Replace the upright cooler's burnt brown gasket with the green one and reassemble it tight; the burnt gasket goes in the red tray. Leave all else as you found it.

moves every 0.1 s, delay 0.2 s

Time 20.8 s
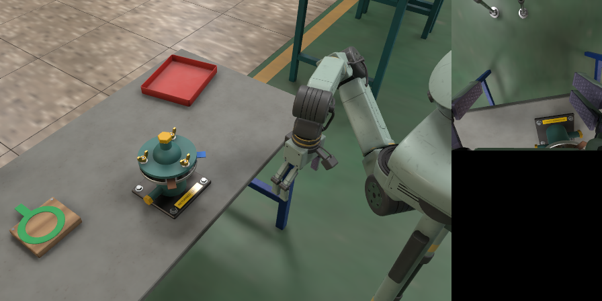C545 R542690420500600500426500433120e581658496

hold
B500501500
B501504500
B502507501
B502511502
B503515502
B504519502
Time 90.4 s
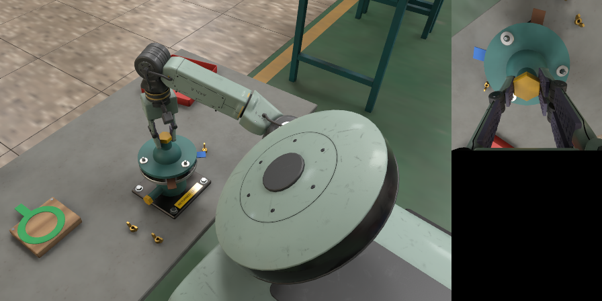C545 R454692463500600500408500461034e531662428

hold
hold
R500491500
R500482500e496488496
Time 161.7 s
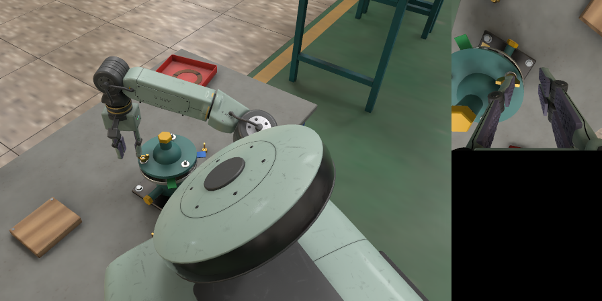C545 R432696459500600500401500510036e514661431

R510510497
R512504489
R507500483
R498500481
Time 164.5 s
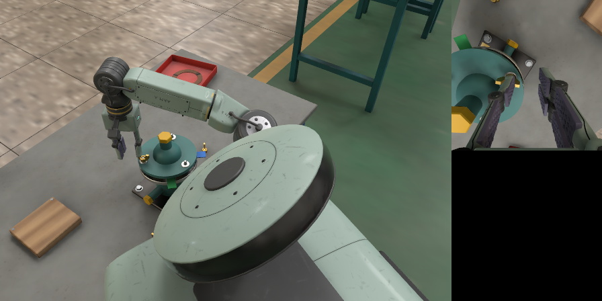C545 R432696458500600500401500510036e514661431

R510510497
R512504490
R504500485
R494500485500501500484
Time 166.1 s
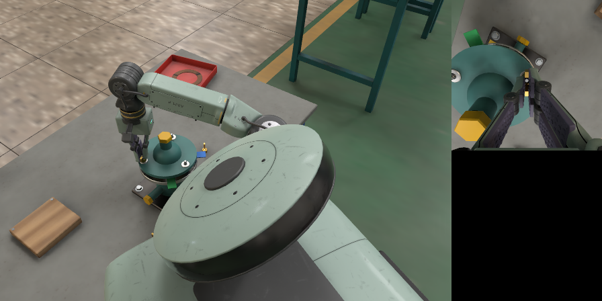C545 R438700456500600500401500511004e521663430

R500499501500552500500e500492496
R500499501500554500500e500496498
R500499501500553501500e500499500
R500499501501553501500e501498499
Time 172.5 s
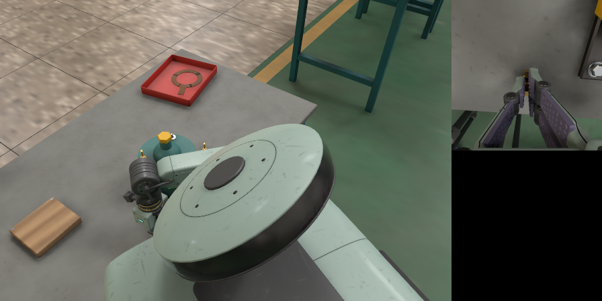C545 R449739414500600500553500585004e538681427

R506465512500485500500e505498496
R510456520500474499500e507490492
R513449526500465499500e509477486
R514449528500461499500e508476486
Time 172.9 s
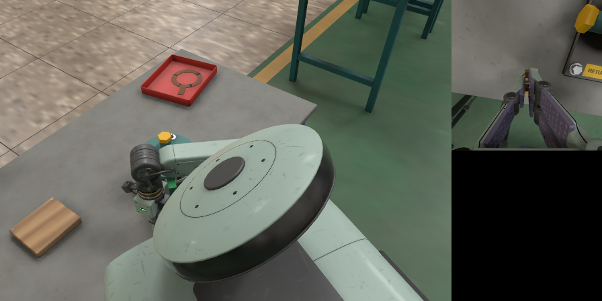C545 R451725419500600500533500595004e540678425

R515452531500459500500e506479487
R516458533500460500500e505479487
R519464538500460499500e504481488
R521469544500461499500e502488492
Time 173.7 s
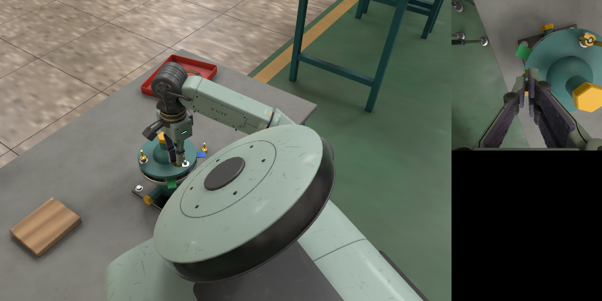C545 R468694451499600499431500573004e544665416

R502507505
hold
hold
hold
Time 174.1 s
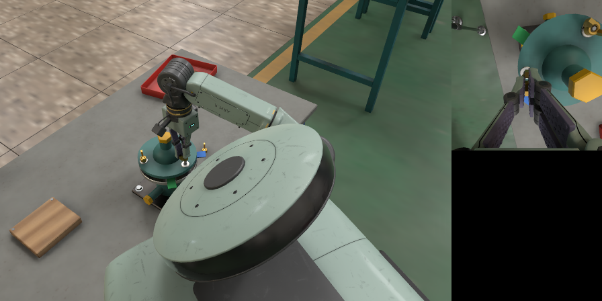C545 R468696453500600500428500570004e545665416

R499504500
R499507500
R500508500
R500507500500504500500
R500505500500523501500
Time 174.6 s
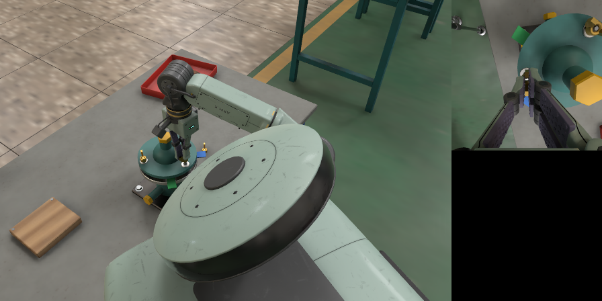C545 R468698453500600500428500570004e545666416

R500502500501544501500
R500501501500554500500
R499501501500556500500e499488493
R499501501500555500500e500499499
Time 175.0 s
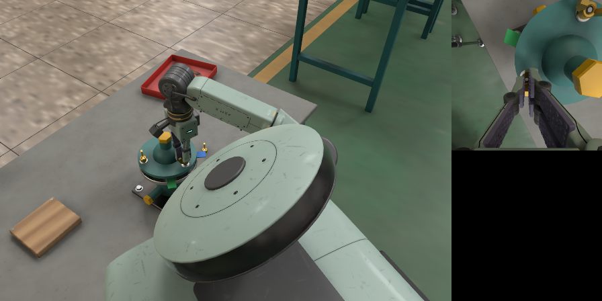C545 R468699453500600500475500597004e546660412

R499501501501556500500e500501500
R499501501501556500500e500501500
R499501501500556500500e500501501
R500501501500557500500e500497499
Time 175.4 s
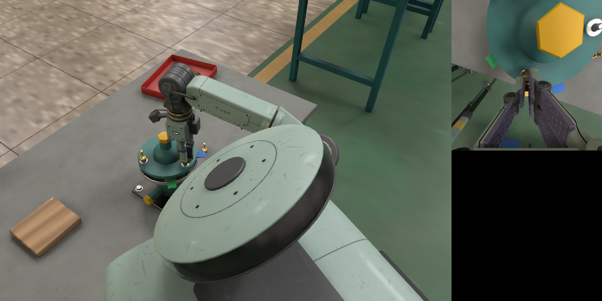C545 R468699452500600500554500584004e546660412

R500500501500552500500e500501501
R500500502500532500500e500504503
R500500502500511500500
hold
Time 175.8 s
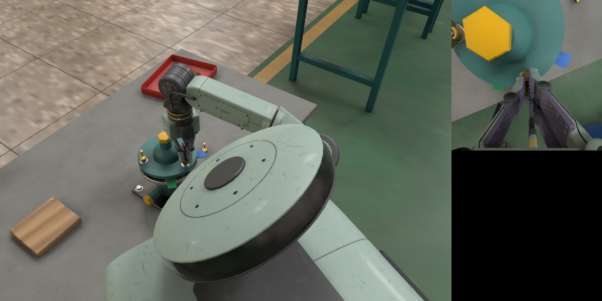C545 R468699452500600500596500530004e546661412

hold
R500500502500500500514
hold
hold
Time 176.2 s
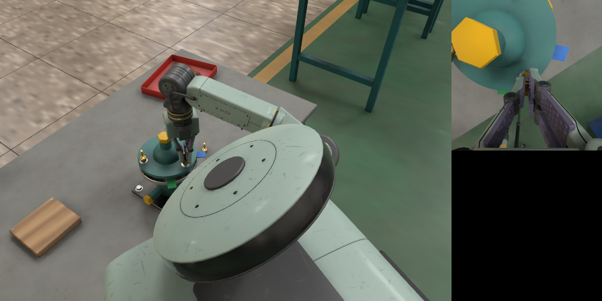C545 R468699452500600500596500528004e546660412

R500500500
hold
hold
R500500501500500500516
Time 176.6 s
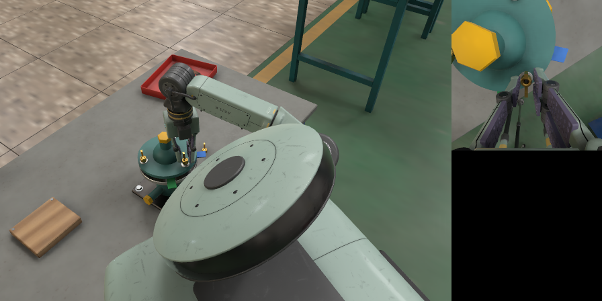C545 R468699453500600500596500527020e546660412

R502500506
R505500511
R510500515
R514500515
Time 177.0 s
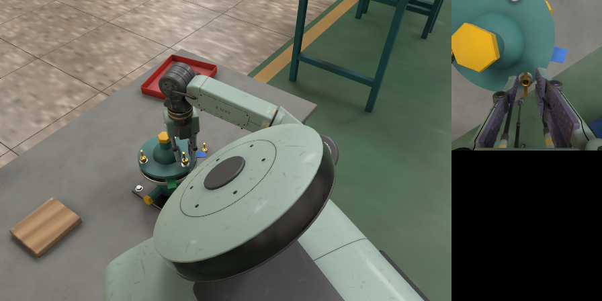C545 R469699455500600500596500527034e546661413

R518500506
R519499498
R508492495
R495487494
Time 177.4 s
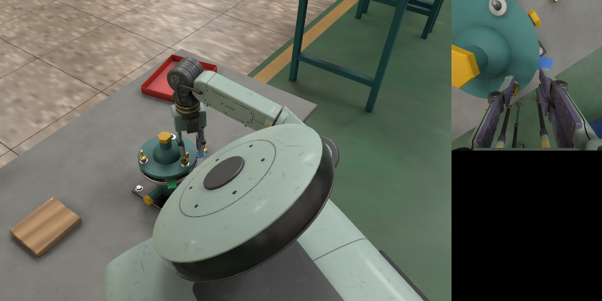C545 R476699458499600499596501527036e549662411

R493490485
R499497476
R501506480
R497513490500500500500
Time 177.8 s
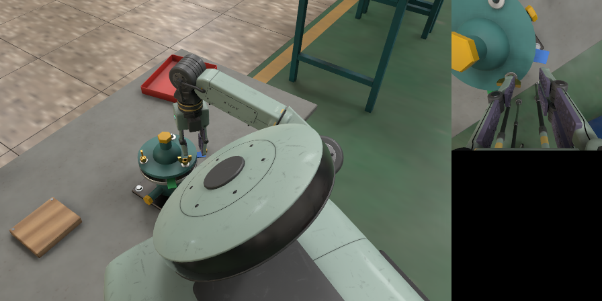C545 R475695452500600500596500527036e549660408

R489511499
R484505505
R487501513
R495500519
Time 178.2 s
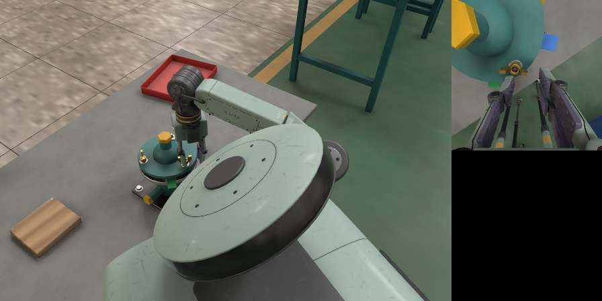C545 R472699450500600500596500527036e548660410

R505500521
R513500518
R518500508
R519499498
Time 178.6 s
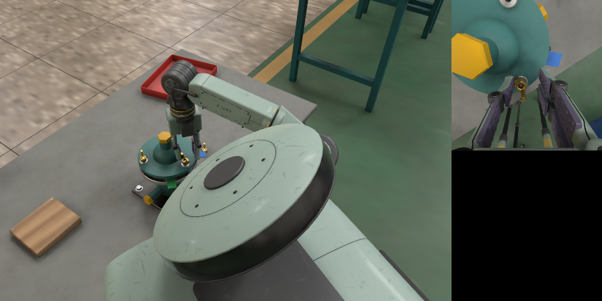C545 R471699458500600500596501528036e546661412

R509493495
R496487494
R493490485
R498497476
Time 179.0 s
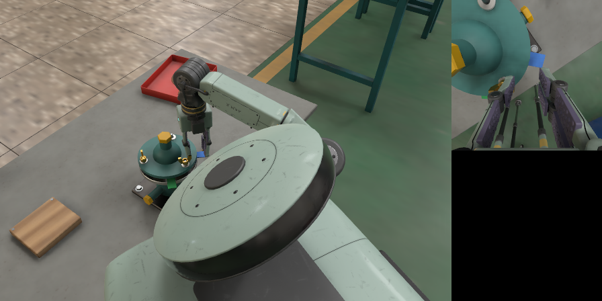C545 R476697458499600500596501527036e548661410

R501506480
R497512490
R489511499
R485505505
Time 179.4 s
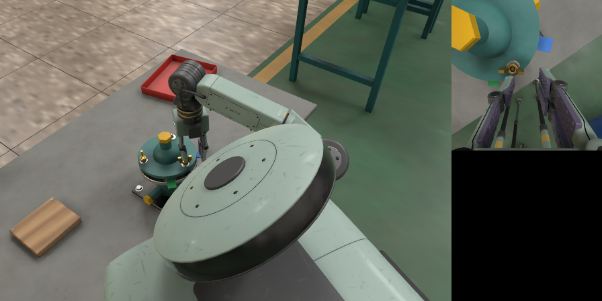C545 R474698450500600500596500527036e550660407

R488501513
R494500519
R504500522
R513500519
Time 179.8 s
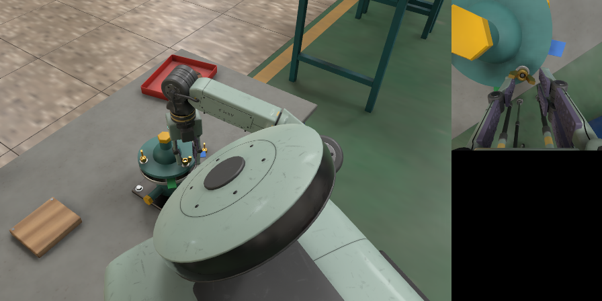C545 R470699453500600500596500528036e546660412

R519500508
R519499498
R508493495
R496487494
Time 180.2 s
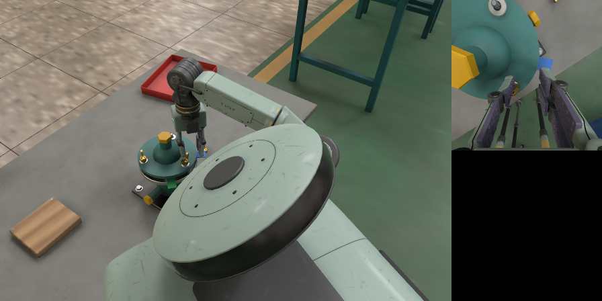C545 R475699459499600500596501527036e549662410

R494490485e499496498
R498497476
R500506480
R497512490
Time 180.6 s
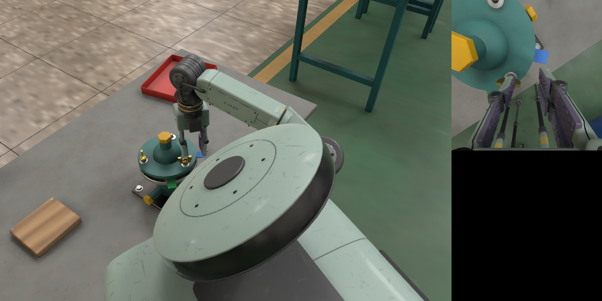C545 R475696452500600500596500527036e549660408

R490511499
R485505505
R487501513
R494500519
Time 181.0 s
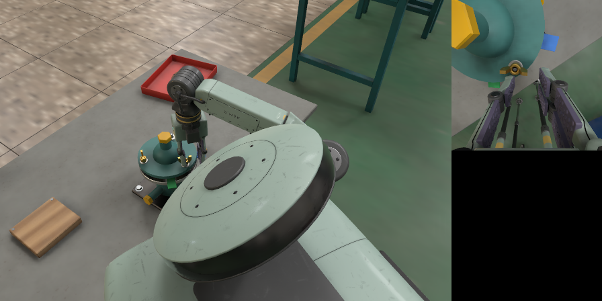C545 R472700450500600500596500527036e548661410

R504500521
R513500518
R519500508
R520499499
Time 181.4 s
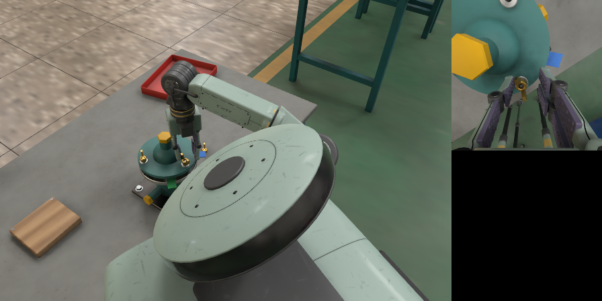C545 R471700458500600500596500528036e546661413

R508493495
R496487494
R493490485
R499497476
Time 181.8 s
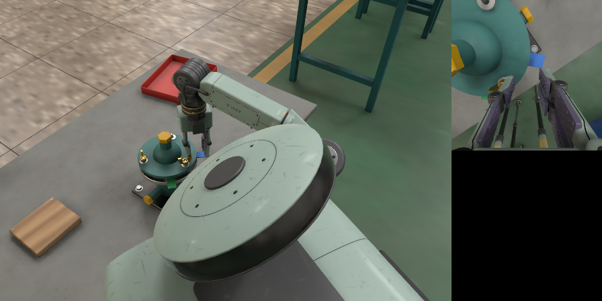C545 R476698458499600500596501527036e548661410

R501506480
R498512490
R498510497
R499504499
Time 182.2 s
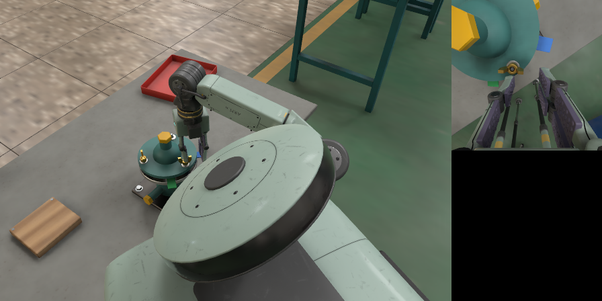C545 R475698450500600500596500527036e551661407

hold
R500500500
R499500501
R492500503
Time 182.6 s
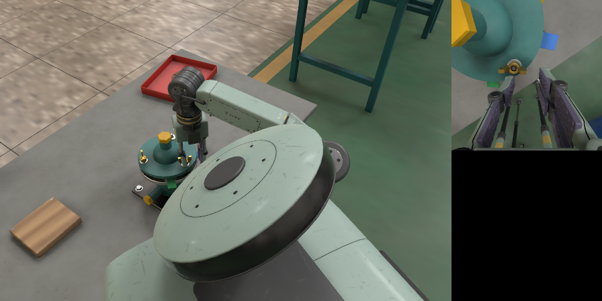C545 R474699449500600500596500527036e551661407

R485501506
R487501512
R494501519
R504500522
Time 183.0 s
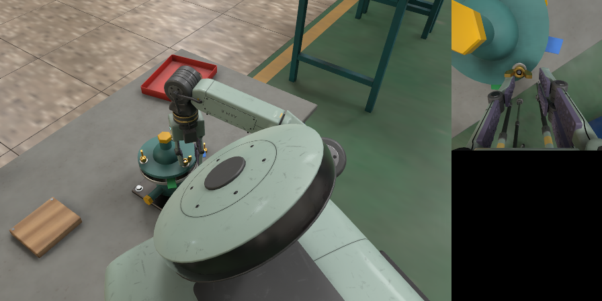C545 R470700451500600500596500528036e547660411

R513500519
R519500508
R519499498
R508493495
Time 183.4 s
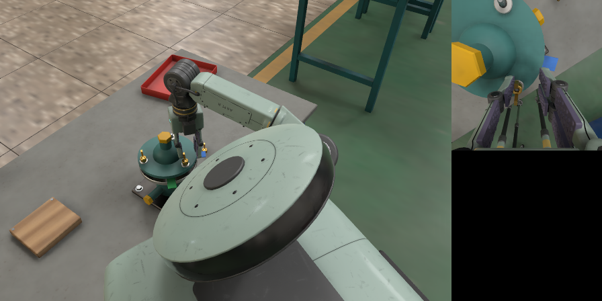C545 R473700459499600500596501528036e547662411

R496487494
R494490485
R498497476e507504495
R500506480e508511499
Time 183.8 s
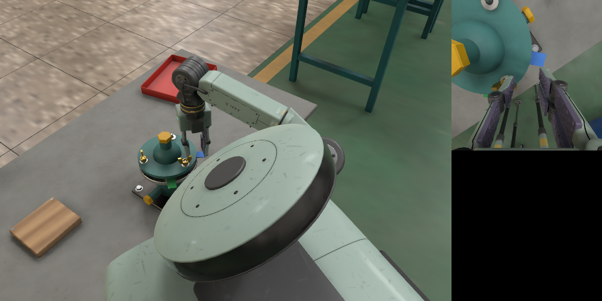C545 R475696455500600500596500527036e548660409

R497513490
R490511499
R485505505
R488501512
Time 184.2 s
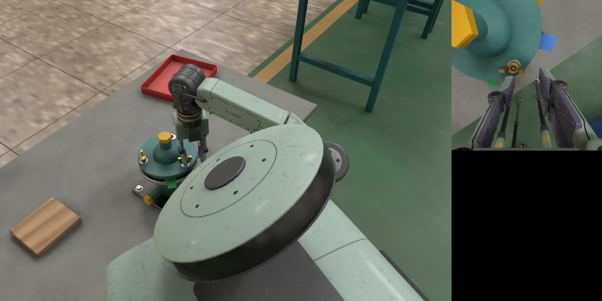C545 R473700450500600500596500527036e550663410

R494500519
R504500522
R513500519
R519500508
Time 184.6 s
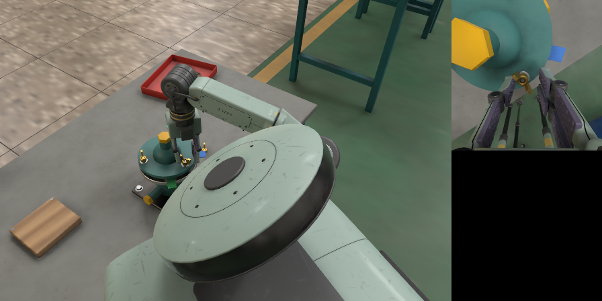C545 R470700456500600500596500528036e546663414

R519499498
R508493495
R495487494
R494490485
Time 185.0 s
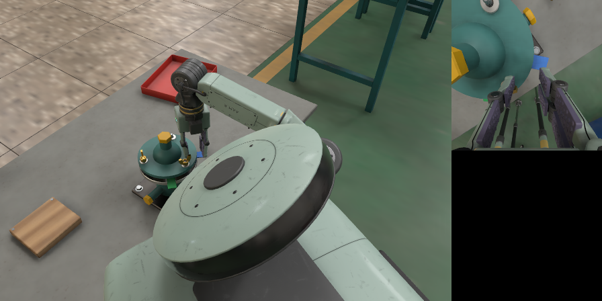C545 R476699458499600500596501527036e549664411

R499497476
R500506479
R497512490
R490511499
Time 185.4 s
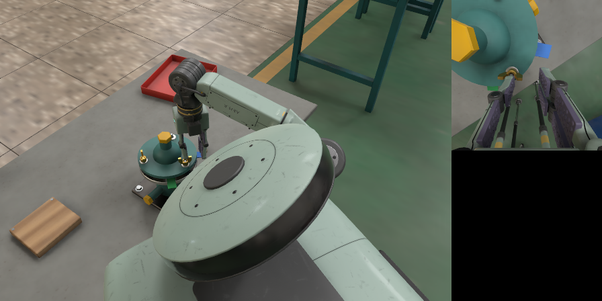C545 R475697451500600500596500527036e550662408

R484505505
R487501513
R495500519
R505500522
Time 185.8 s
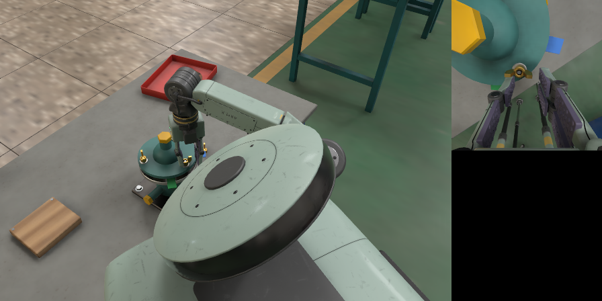C545 R470700451500600500596500528036e547662412

R513500519
R518500508
R519499498
R508493495
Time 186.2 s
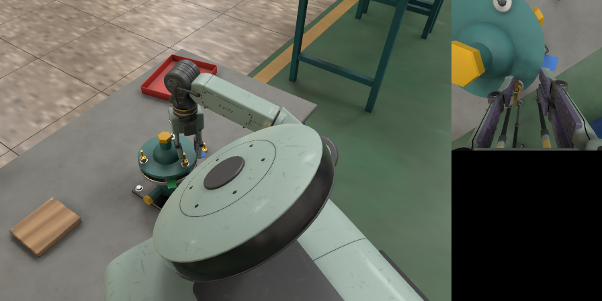C545 R473700459499600499596501528036e547663412

R496487495
R494489486
R499497476
R500506479
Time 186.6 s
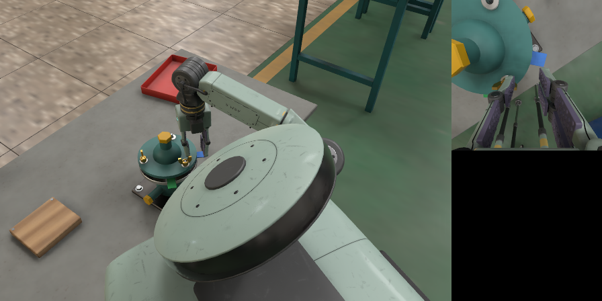C545 R475697457500600500596500527036e548662410

R497513489
R490511499
R485504505
R491501512
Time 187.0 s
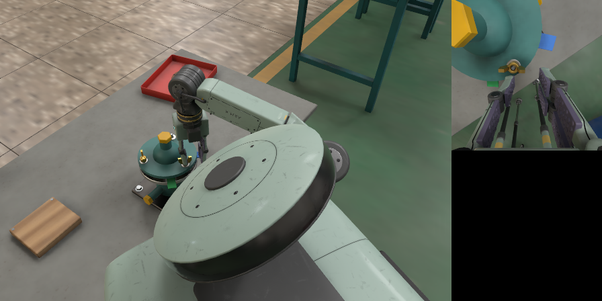C545 R473700450500600500596500527036e550662409

R499500516500500500485
R497500509
R492500498501500500464
R494500495
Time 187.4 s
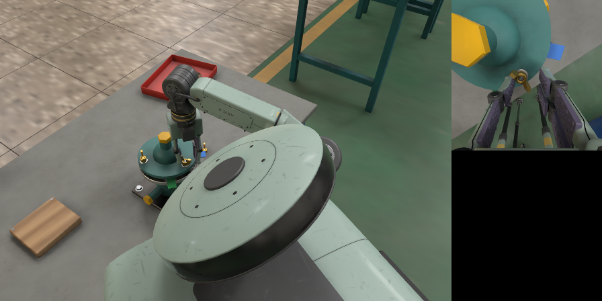C545 R470700454500600499596500528030e546662412

hold
hold
hold
R500499500
